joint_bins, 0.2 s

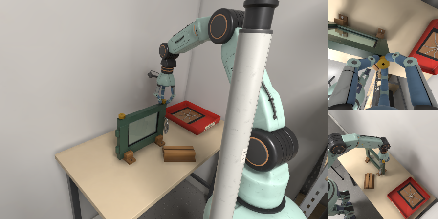R joints -2 27 86 0 59 86, 534 19 1008, 0 0 -100, 10 -99 0, 22, tips 0 -19 146, 18 4 145, -15 13 146. Torso joints 274. Base. Camera -270 519 1450, 75 -48 -46, -48 -87 11

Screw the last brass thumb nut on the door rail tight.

129 128 128 129 128 216 12 128 128 128 127 130 128 127 126 127 128 128 128 128
